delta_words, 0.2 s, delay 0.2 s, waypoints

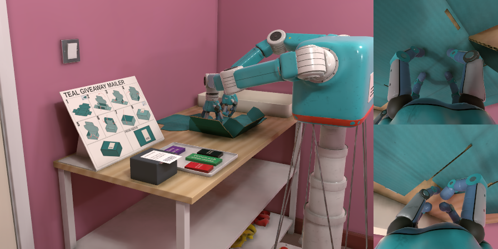R 222 524 2042, 5 98 21, -84 -7 54, 2, tips 0 3 121, 19 0 91, 0 19 91, -20 0 91. L 116 520 1827, 0 100 0, -55 0 -84, 63, tips 0 37 123, 37 0 123, 0 -40 123, -37 0 123. Base. Camera 535, 0 27 96, 100 0 0

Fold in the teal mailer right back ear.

R left 8 down 4 near 10 tipaway 0 open 6t500494503i499500501m500500500r500500500 L right 1 down 13 near 3 tipnear 1 close 15t500500500i511500502m500505500r501500501 B500500500
